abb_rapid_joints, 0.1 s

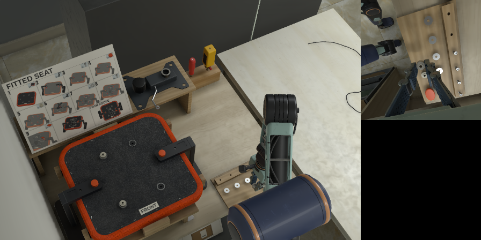R joints 26 44 -8 132 54 7 5, 311 -184 76, 1 0 -100, 100 0 1, 21. Torso joints 410. Base. Camera -265 526 1865, 46 -27 -84, -47 -88 3
MoveAbsJ [25.5,43.7,-8.2,132.1,54.1,7.1,4.9], vmax, fine, tool0;
g_MoveTo 20.8;
Set_torso [409.6];
Set_base [0.0,0.0,0.0];

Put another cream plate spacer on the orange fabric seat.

MoveAbsJ [11.2,36.6,-20.9,134.7,49.7,16.1,13.4], vmax, fine, tool0;
g_MoveTo 12.0;
